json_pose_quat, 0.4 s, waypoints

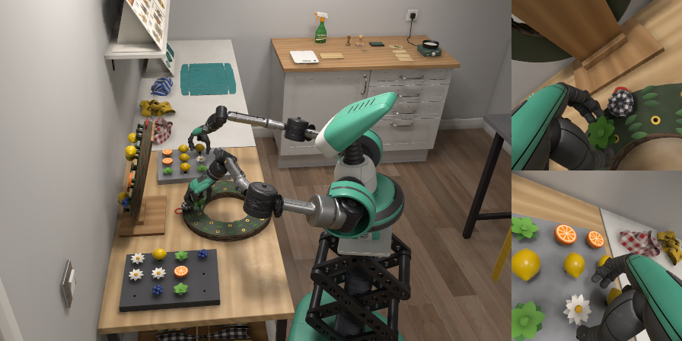R 752 -255 94, 0 0 -100, 98 -21 0, 62, tips 15 8 124, 24 85 125, 6 85 125, -10 40 66, -22 39 59. L 623 103 88, 1 0 -100, -89 -47 -1, 41, tips 15 -18 124, 24 -74 126, 6 -73 125, -10 -42 56, -22 -42 51. Base. Camera 33 1542 1271, 21 -81 -56, -97 -26 2
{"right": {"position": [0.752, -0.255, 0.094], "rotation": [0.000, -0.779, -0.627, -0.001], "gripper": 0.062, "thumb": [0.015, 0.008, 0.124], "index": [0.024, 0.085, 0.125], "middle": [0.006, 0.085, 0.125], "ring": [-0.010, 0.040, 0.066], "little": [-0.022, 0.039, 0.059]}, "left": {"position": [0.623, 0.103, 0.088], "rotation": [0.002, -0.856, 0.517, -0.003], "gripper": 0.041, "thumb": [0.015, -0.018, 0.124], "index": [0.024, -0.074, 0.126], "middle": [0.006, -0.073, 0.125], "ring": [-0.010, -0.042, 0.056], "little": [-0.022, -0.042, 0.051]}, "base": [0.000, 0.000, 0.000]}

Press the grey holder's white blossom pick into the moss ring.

{"right": {"position": [0.753, -0.255, 0.093], "little": [-0.021, 0.040, 0.059]}, "left": {"position": [0.624, 0.106, 0.071], "gripper": 0.026, "thumb": [0.016, -0.029, 0.122], "index": [0.023, -0.067, 0.125], "middle": [0.006, -0.068, 0.124], "ring": [-0.011, -0.042, 0.056], "little": [-0.021, -0.041, 0.052]}}
